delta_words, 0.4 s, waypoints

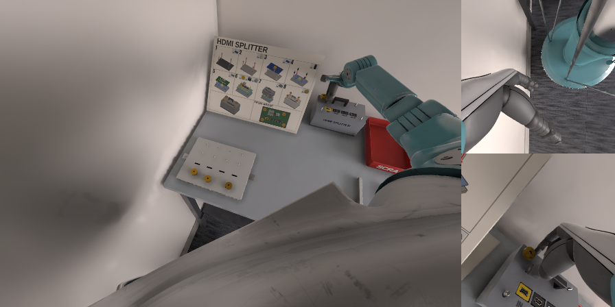R 409 529 623, -1 100 2, 34 -2 94, 16, tips 15 24 125, 15 66 125, 6 44 74. L -208 835 -229, 31 70 -64, 28 -71 -65, 96, tips 15 12 123, 21 -106 124, 4 -106 125. Base. Head -26 57. Camera 1479, 0 84 54, 100 0 0

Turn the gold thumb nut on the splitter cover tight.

R right 5 up 2 away 7 tipaway 0 open 1t500500500i499502500m500500500 L right 0 B500500500 E501500
